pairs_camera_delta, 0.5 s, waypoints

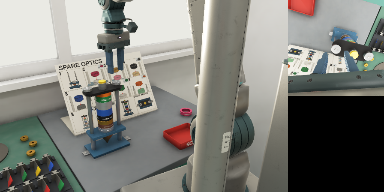R -97 -96 865, 1 93 38, -60 31 -74, 39. Camera 541, -1 -92 -39

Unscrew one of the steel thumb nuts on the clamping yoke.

position x=+0 y=+8 z=+3 rotation rx=+0.4 ry=+2.0 rz=+0.7
